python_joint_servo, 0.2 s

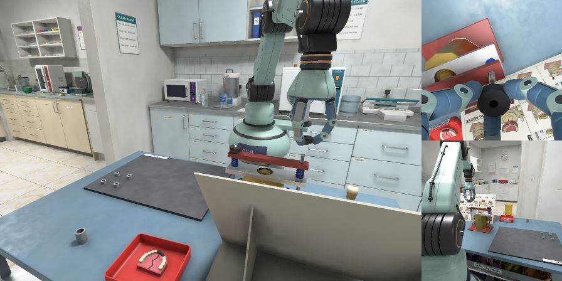R joints -23 34 68 -2 72 -16, 554 227 1108, 1 1 -100, 78 63 2, 25, tips 0 -19 146, 18 11 146, -18 11 146. Torso joints 309. Base. Camera 1071 222 1262, -86 -39 -32, -41 91 0
arm.servo_j([-0.393, 0.596, 1.185, -0.033, 1.259, -0.276])
arm.gripper.move(0.025)
arm.move_thumb(0.000, -0.019, 0.146)
arm.move_index(0.018, 0.011, 0.146)
arm.move_middle(-0.018, 0.011, 0.146)
torso.move(0.309)
base.move(0.000, 0.000, 0.000)

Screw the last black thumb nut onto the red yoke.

arm.servo_j([-0.392, 0.604, 1.226, -0.034, 1.209, -0.275])
arm.gripper.move(0.010)
arm.move_thumb(0.000, -0.006, 0.140)
arm.move_index(0.001, 0.001, 0.137)
arm.move_middle(-0.002, 0.003, 0.138)
